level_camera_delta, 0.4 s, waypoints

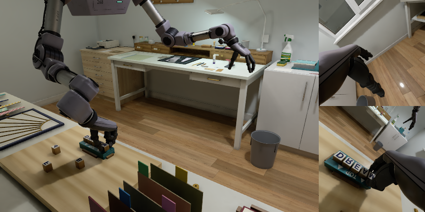R -213 462 751, 1 100 -2, 62 1 78, 19, tips 15 29 124, 22 63 125, 5 63 125, -12 43 56, -28 40 51. L 430 323 1274, 0 100 0, -79 0 61, 96, tips 15 12 123, 26 -105 124, 5 -106 125, -16 -106 122, -40 -102 103. Base. Camera 530, -1 38 92, 100 3 0

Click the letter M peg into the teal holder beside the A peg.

R499501501500500501514t501492500i501508500m500510500r500499505l500499503 L500499500 B500500500
